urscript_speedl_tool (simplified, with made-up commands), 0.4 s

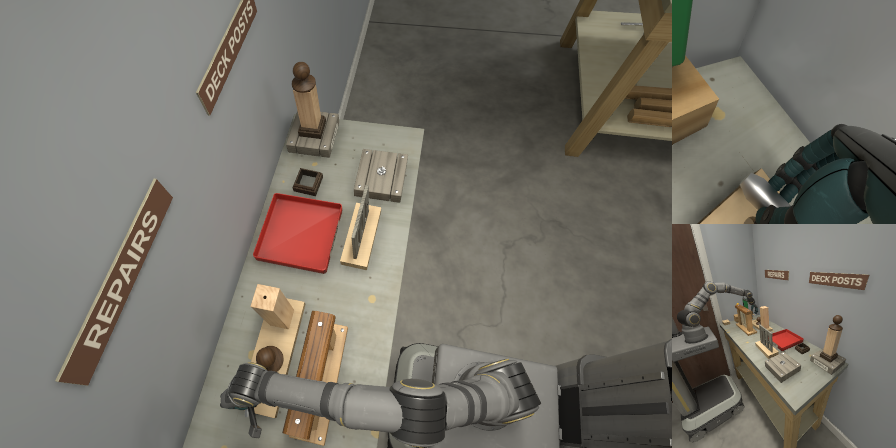R -283 994 35, 23 97 -10, -97 24 2, 13, tips 12 26 105, 17 52 106, 3 52 106. Base. Camera 1879, -7 89 45, 100 8 0

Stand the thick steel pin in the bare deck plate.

speedl(in_tool([-0.040, -0.041, -0.240, -0.09, 0.02, 0.11]), a=5)
rq_move(255)
set_thumb([0.000, 0.000, 0.000])
set_index([0.000, 0.000, 0.000])
set_middle([0.000, 0.000, 0.000])
set_base([0.000, 0.000, 0.000])
